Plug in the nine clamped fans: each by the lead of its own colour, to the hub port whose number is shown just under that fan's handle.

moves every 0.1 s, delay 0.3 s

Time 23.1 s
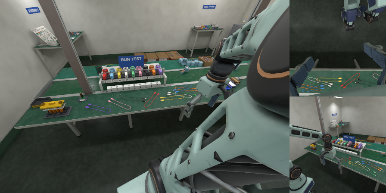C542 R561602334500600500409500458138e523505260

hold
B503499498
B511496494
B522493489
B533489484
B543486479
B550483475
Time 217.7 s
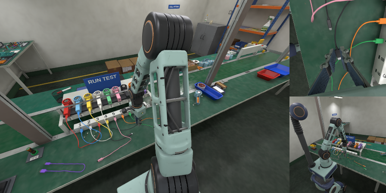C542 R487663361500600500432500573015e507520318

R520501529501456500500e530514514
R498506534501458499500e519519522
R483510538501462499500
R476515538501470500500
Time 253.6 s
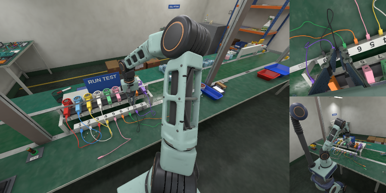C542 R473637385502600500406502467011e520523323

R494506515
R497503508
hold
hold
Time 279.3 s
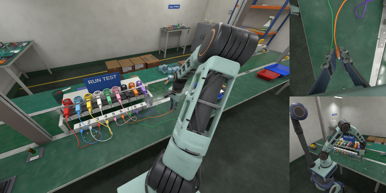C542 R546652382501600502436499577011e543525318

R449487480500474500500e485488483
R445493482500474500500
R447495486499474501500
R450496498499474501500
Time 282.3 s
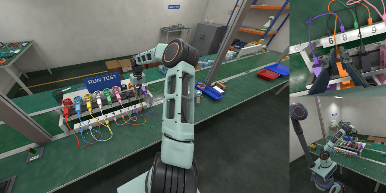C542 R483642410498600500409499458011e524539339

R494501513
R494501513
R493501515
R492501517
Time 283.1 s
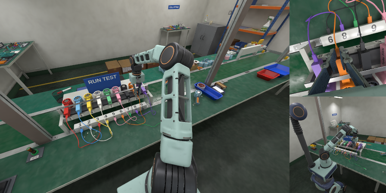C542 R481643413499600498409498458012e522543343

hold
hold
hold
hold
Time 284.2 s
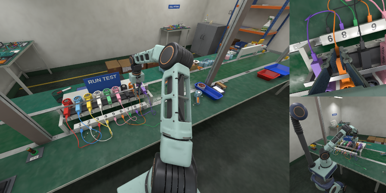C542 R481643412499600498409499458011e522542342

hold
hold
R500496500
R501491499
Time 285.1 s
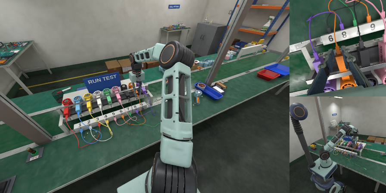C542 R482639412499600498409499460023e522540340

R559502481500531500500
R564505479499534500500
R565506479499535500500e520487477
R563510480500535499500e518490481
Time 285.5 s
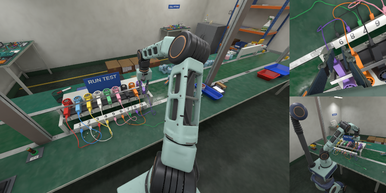C542 R497633406499600499401499485023e528531331

R561516481500535499500
R558523482499535499500
R556529483499534499500
R555534482500534499500
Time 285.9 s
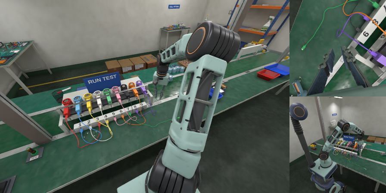C542 R525637397499600500407499537023e537525321

R553536483500534499500
R547533485500530499500
R540528488500525499500
R528519490500518499500
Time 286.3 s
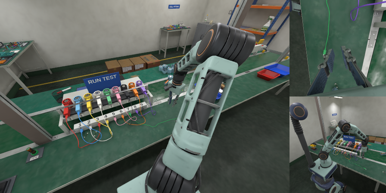C542 R549649389499600500438500578023e543526319

R516511494500511499500e509506501
R507505498e505503500
R502501500500501500500
hold
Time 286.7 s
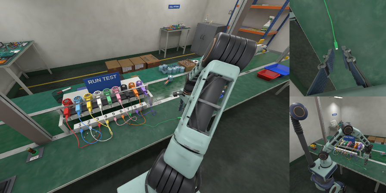C542 R566661383500600500471500596023e548531322

hold
hold
hold
hold
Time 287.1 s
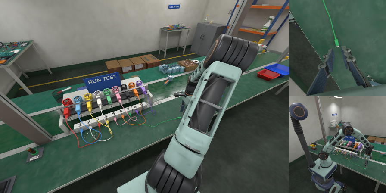C542 R568662383500600500476500597023e550532322

hold
R498504500
R496509499
R493517498
R491522497
R491523497
R494520498
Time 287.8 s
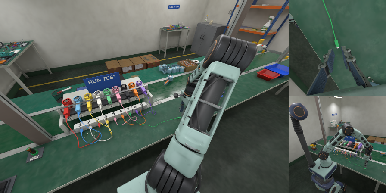C542 R567664383500600500476500597023e550532322

R496515499
R499511499
R500507500
R500504500
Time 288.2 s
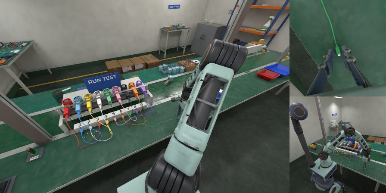C542 R564673382500600500476500597023e550536327

R500502500
hold
R500500500500500500476
hold
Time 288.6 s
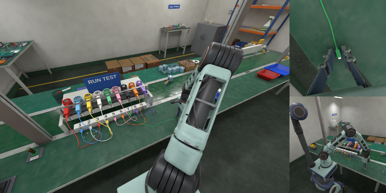C542 R564676382500600500476500597023e550538328

hold
hold
hold
hold
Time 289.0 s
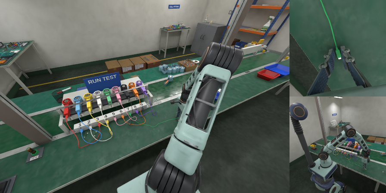C542 R564677381500600500476500597014e550538328

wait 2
R501497500
R500493500
R496487497500498500500
R490481493500495499500
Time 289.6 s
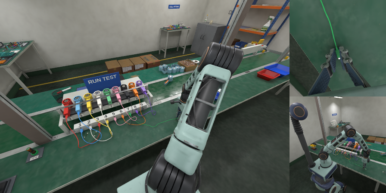C542 R564677381500600500476500597011e550538328

R479476486500491499500
R469475481500487500500
R462479477499485500500e485476478
R458484474499483500500
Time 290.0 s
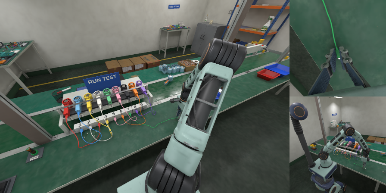C542 R562671380501600500473500596011e548534325

R456494472499483500500
R454502472499483501500
R453507474500482501500
R453507474500483500500
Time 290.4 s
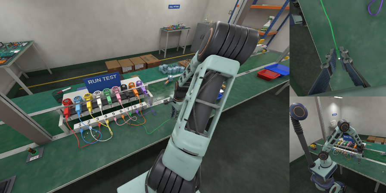C542 R546662371501600501452500588011e540523316

R451503474500483500500
R450499475499483500500
R449496475499483501500e480493493
R448495475500482501500e481493491
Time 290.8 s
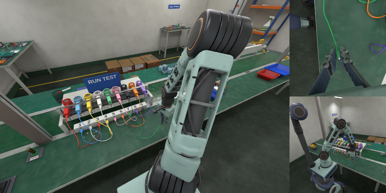C542 R526664359501600501431500572011e531519314

R449493477500482501500
R450489480499482500500
R453481486499483500500
R455474492500483501500
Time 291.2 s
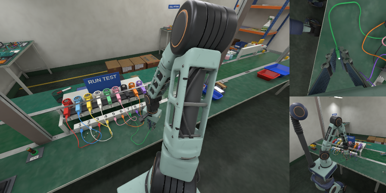C542 R504663348501600501415500552011e520515310

R456468499500483501500
R456466504499483501500
R454468508499482501500
R453473512499482501500
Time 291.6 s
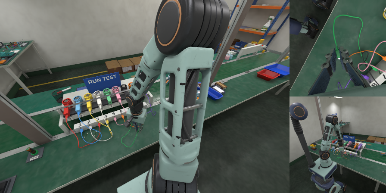C542 R483655342501600502404501528011e513511303

R456480519500483501500e495509521
R457485527500483501500e495514531
R462491537500483501500
R466496543500483501500
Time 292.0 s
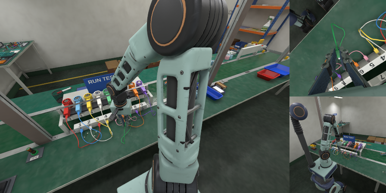C542 R464641345501600502400501501011e510511301

R469501546501484500500
R472505545501486500500
R478510541501490501500
R483513539502494501500e490528529
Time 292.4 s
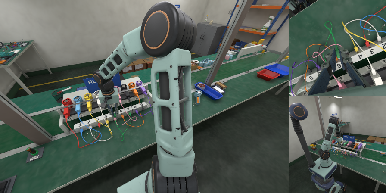C542 R447637360500600501403500476011e507519316

R488513532502497501500
R492510524
R495505515
R497503507
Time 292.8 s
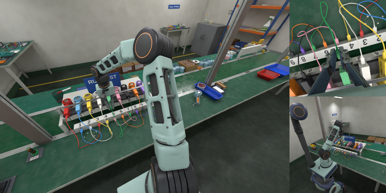C542 R437640378500600501408500460011e501531332

R500501503500500500500
hold
hold
hold
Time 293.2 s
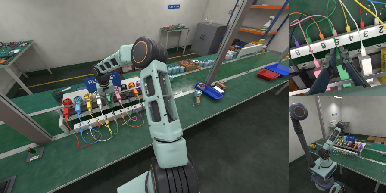C542 R434643385499600502409500460011e498537336

hold
R499499502499500499500
R498498503497499498500
R497498504
R497499505499500499500
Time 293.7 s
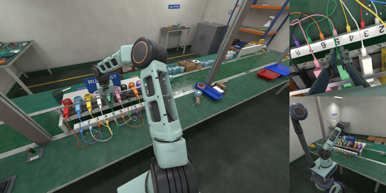C542 R434643385499600502409500459011e498537336

R498500505
R497500506
R497500507
R496500508
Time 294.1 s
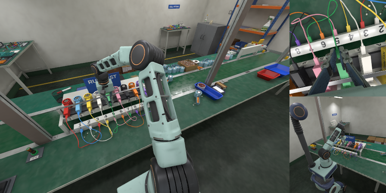C542 R433643387502600499409501459011e496540338

R496500510
R496500510
R495501511
R494501513
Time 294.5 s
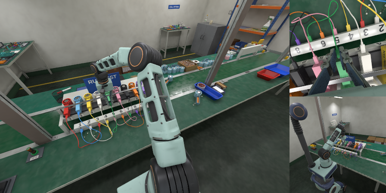C542 R433643389502600498409501459011e495542339

R493501515
R493501516
R493500517
hold
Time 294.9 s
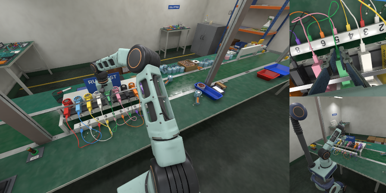C542 R432643390503600496409501459012e493544341

R499502501500500500500
hold
hold
hold
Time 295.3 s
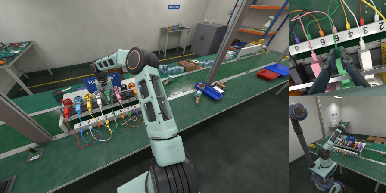C542 R432643391503600496409501459012e492545342

hold
hold
R500500500
hold
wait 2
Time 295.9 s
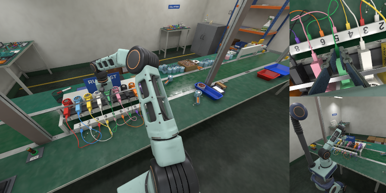C542 R432643390504600495409501459011e493545341

R500500500500500500512
hold
hold
hold
hold
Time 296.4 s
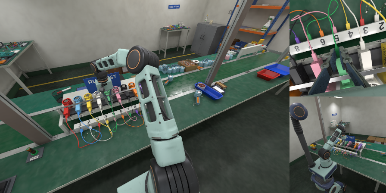C542 R432643390504600495409501459012e493544341

R500498500
R500494499
R501485497
R502477496
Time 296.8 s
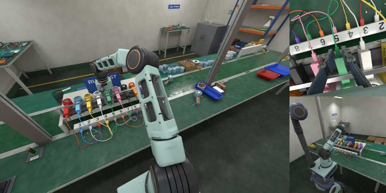C542 R432643390504600495409501459023e493544341

R503470493
R505467489500500500540
R509467482502500501540
R512469474505500503540
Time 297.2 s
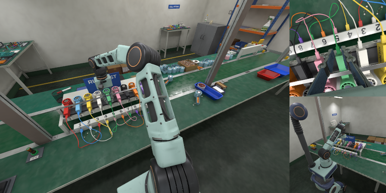C542 R432635389504600495409501459023e494541338

R515473464508500504540
R517477457509500505540e527456446
R519480453510500505540e525459436
R521482453510500505540e517463424
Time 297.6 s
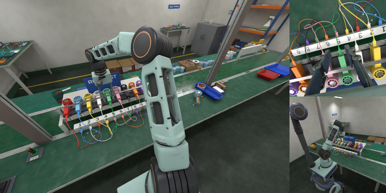C542 R437622380500600501409501459050e500529328

R519483456509500505540
R516486462507500504538
R512490473505500502500
R508493483503500501500
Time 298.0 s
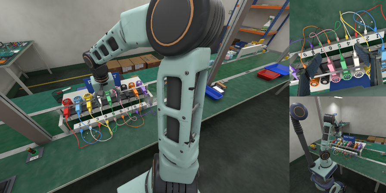C542 R445613360492598517409500459107e510510300

R504497492501500501500
hold
hold
hold
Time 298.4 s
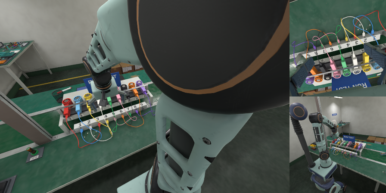C542 R449609350489596525409500459138e507505270

hold
hold
hold
hold
